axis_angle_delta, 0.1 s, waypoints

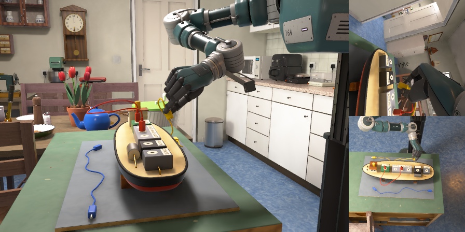R 429 25 1015, 62 -17 -76, 53 80 26, 3, tips 15 34 124, 16 58 126, 7 45 62, -10 43 56, -22 41 50. Camera 496 734 1136, -11 -98 -19, -99 11 0

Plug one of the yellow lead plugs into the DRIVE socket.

position: 4.0 -2.0 1.5; rotation: -0.69 -0.64 0.34 18.3; gripper: 0.0; thumb: 0.1 1.4 -0.4; index: 0.2 -1.5 -0.5; middle: 0.0 0.0 0.0; ring: 0.0 0.0 0.0; little: 0.1 0.0 0.0
